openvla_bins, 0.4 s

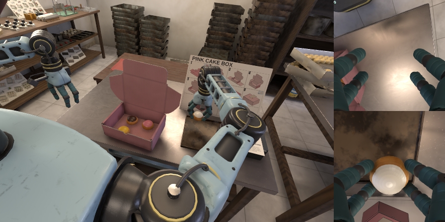R 153 19 785, -8 75 66, -98 -19 10, 39, tips 19 -28 131, 19 27 131, -19 27 131, -19 -27 131. L -412 -52 661, -7 75 66, -82 -42 38, 62, tips 18 39 131, 19 -39 131, -19 -39 131, -19 39 131. Base. Camera 1447, 8 -75 -66

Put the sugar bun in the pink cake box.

108 121 85 127 131 130 87 128 128 128 128 128 128 128 128 128 128 128 128 128 128 128 128 128 128 141 128 128 128 128 128 128 128 128 128 128 128 128 128 128 128
